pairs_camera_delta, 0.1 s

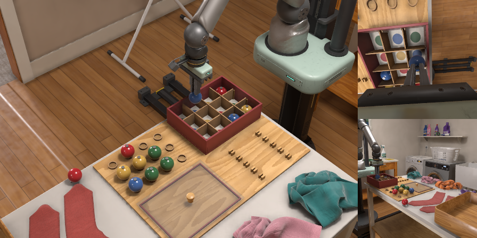R 55 -99 1697, 1 70 72, -65 -54 54, 8. Base. Camera 1275, -1 -70 -72

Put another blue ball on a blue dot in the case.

position x=+0 y=+3 z=+2 grip=-8
